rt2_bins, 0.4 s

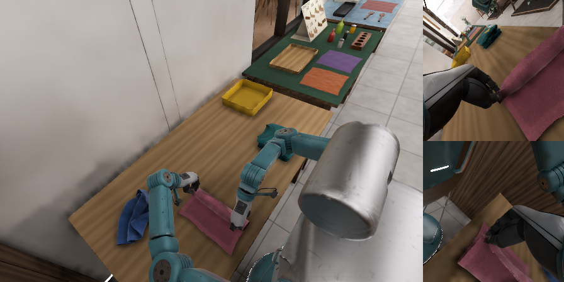R 312 46 896, 0 0 -100, -7 100 0, 0, tips 14 40 125, 21 49 125, 3 52 126. L 558 44 894, 0 0 -100, 7 100 0, 0, tips 18 -42 122, 22 -57 125, 4 -52 123. Base. Camera 167 311 1719, 45 -49 -75, -78 -62 -7

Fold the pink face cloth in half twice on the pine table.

0 128 150 114 128 128 137 255 128 128 128 128 128 128 128 128 128 127 150 114 127 127 119 255 128 128 128 128 128 128 128 128 128 128 128 128
